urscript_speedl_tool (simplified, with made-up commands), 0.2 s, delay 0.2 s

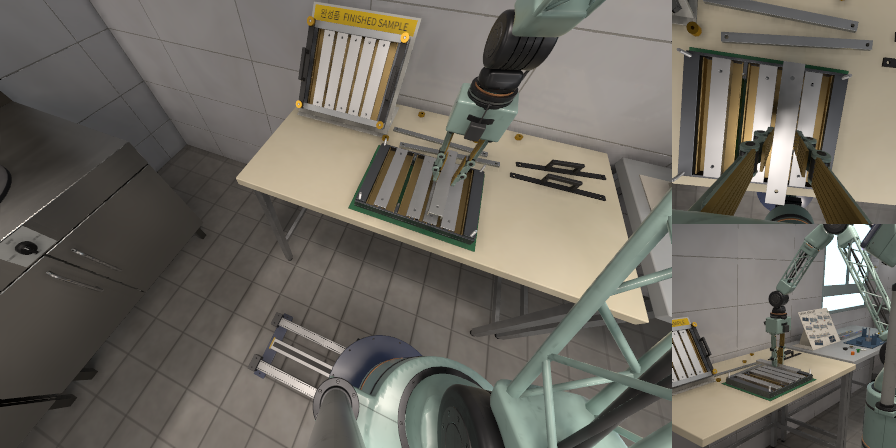R 334 529 489, 3 100 -1, 92 -3 -39, 39. Base. Camera 634, 0 86 51, 100 0 0

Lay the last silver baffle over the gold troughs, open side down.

speedl(in_tool([0.004, -0.176, 0.038, 0.00, 0.00, 0.00]), a=5)
rq_move(217)
set_base([0.000, 0.000, 0.00])
